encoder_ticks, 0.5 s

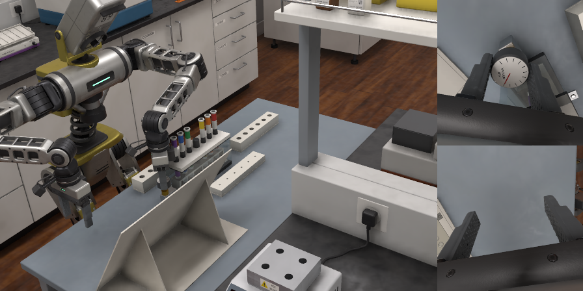R joints 120 78 -122 110 -85 86 -59, 380 -380 121, 0 0 -100, -100 0 0, 80. L joints 95 -3 -102 76 -81 80 -57, 424 -83 83, 0 0 -100, -71 71 0, 43. Torso joints 415. Base. Camera 1506 -1112 1071, -55 66 -51, 79 60 -7
3418,2933,659,3305,1082,3026,1376,80,3134,2019,886,2918,1121,2953,1396,43,415,0,0,2048

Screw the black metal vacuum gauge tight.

3421,2933,660,3304,1084,3030,1376,81,3159,2014,857,2917,1155,2929,1822,58,413,0,0,2048
